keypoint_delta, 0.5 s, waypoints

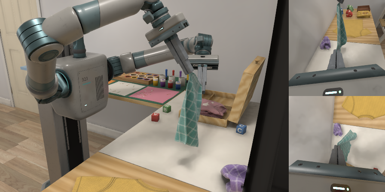R 137 191 785, 50 86 -15, -72 50 48, 1. L 223 313 946, -15 62 -77, -98 2 21, 2. Base. Camera 549, 0 33 94, 100 1 0

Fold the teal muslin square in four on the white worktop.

R508528475485513529490505526 L525464483496540547485539543 B500500500
